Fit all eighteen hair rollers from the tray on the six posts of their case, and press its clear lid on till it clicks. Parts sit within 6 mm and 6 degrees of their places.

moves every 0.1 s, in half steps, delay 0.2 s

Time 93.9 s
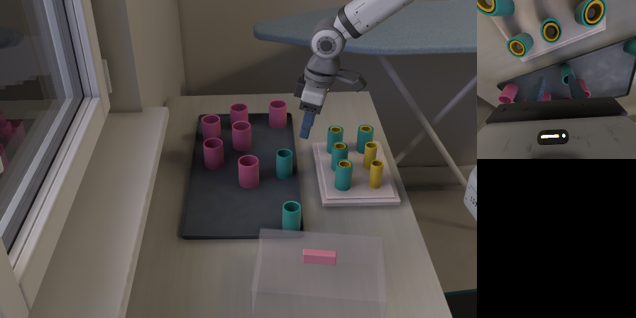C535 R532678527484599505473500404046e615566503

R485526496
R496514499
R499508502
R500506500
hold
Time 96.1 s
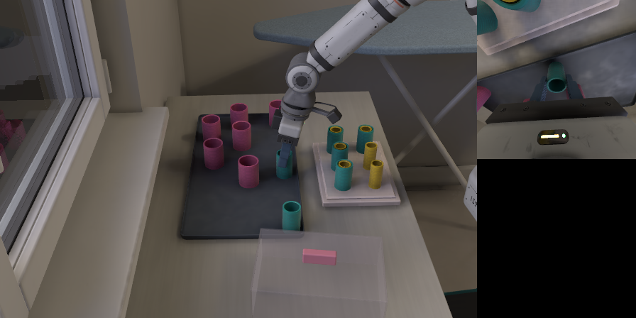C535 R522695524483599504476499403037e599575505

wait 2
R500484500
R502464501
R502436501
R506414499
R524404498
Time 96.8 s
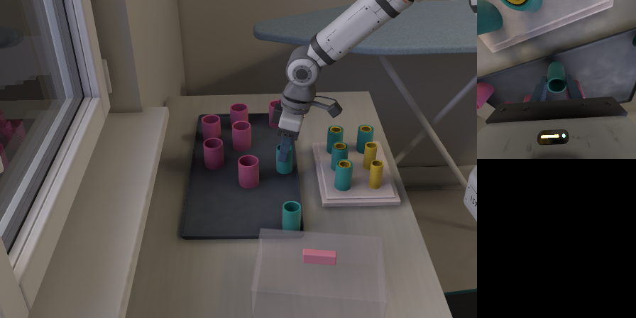C535 R522689524483599504476499403037e601574504

R544410499
R572434498501504498500
R591458497501508498500
R602478496500510500500
R606494497500508500500
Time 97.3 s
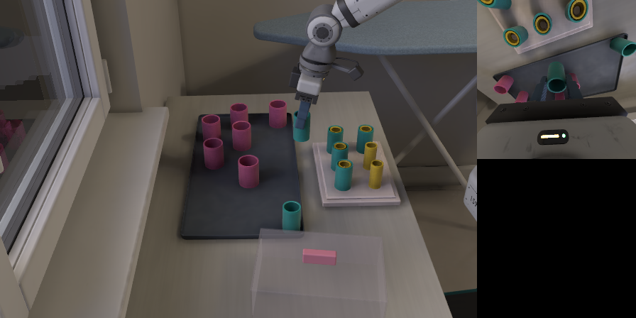C535 R534668523483598505474500403037e619564501

R606500497498508499500
R602502496500508497500
R591504497501508498500
R575506498
R550508498
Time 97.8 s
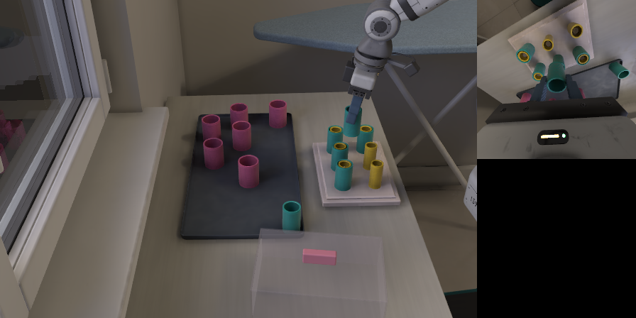C535 R562666522483598506467500406037e643558495

R526510500
R510510500
R503506500
R500504500500502500500
hold
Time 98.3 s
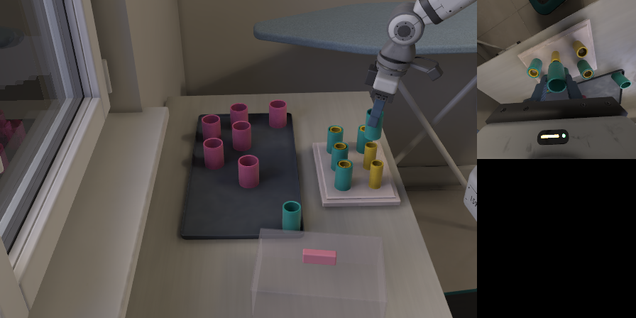C535 R572669522484598506465500406037e652557492

hold
hold
R500500500
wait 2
R500510500
R500522500
R500528500
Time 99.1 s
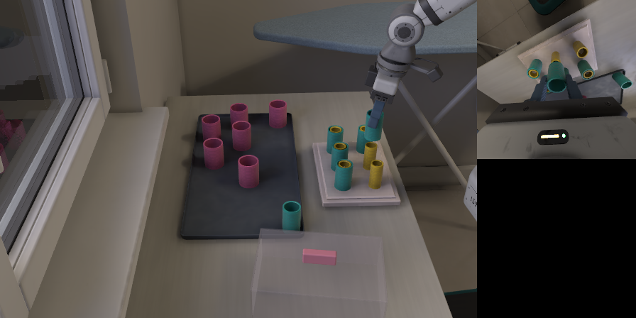C535 R572669522484598506465500406037e652557493

R502530501
R502540501
R500552500
R500558500
R500556500
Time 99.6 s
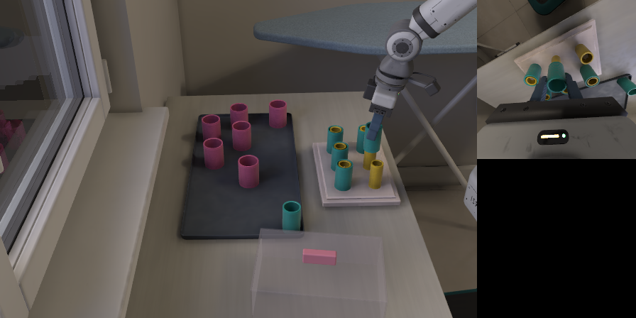C535 R572679522484598506465500407036e646557495

R500542500
R500526500500500500510
R501512498
hold
hold
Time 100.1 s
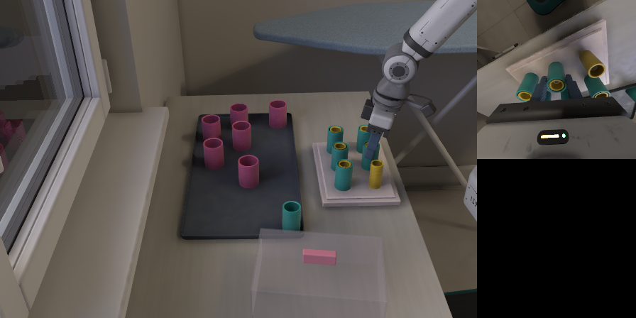C535 R572690522484599506465500406039e636559499

hold
hold
R499472502
R497446498
R482438481500496500500
R463446463500494500500
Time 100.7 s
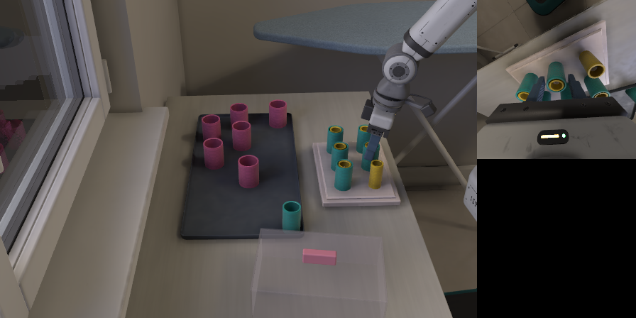C535 R572688522484599506465500406046e637559498

R442464447500486500500
R431482436500480500500
R426494429498476499500
R424498428497476500500
R426500429499476502500
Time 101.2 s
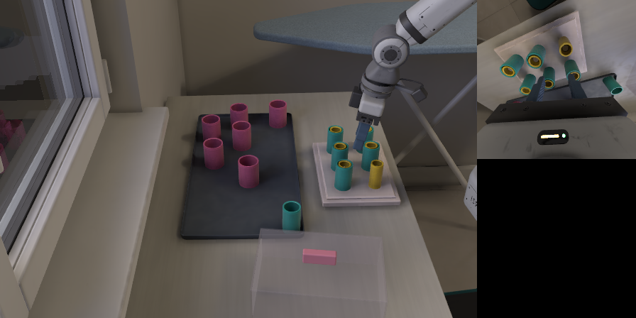C535 R558676509483599505476501403046e637559494

R426502429500476500500
R426502429500476500500
R426502429499476502500
R427508431499476502500
R432516434499478502500
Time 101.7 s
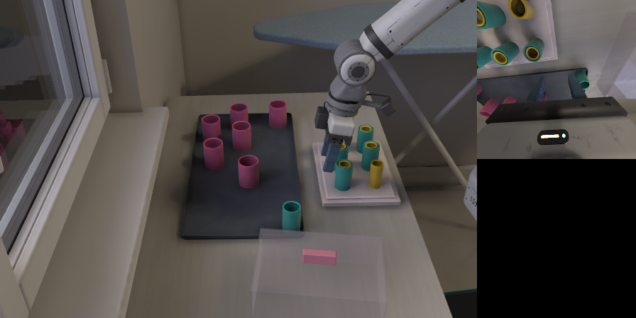C535 R538676490483599501499501400046e621563490

R443526446499486502500
R459532461
R478530480
R491524493
R498514499
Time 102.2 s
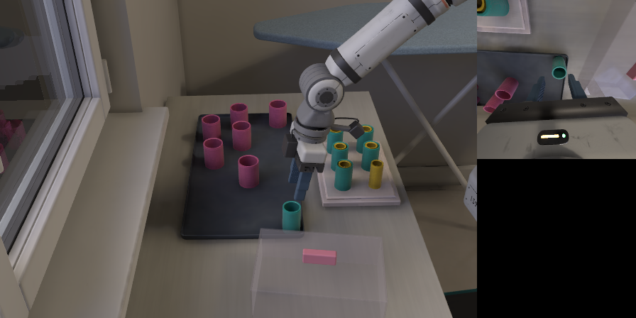C535 R523682476483599498512500401046e607570485

R501508498
R502504501
R502502501
hold
hold
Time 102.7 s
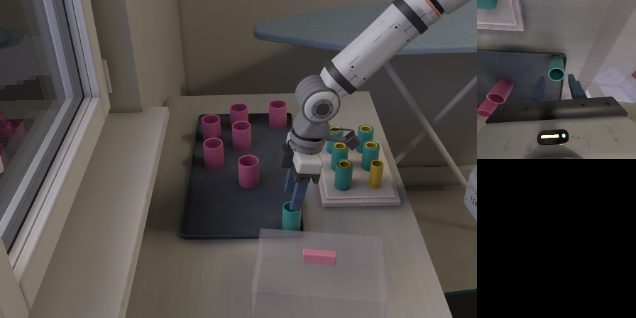C535 R523685475483598498512500401046e606570485

R500500500
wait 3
R500508500
R500520500
R498532499
R498538499
R498532499
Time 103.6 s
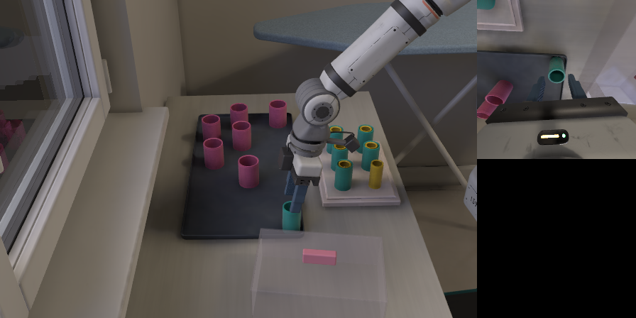C535 R523688475483598498512500401046e604571485

R497520500
hold
R500502500
R500500500500500500487
hold
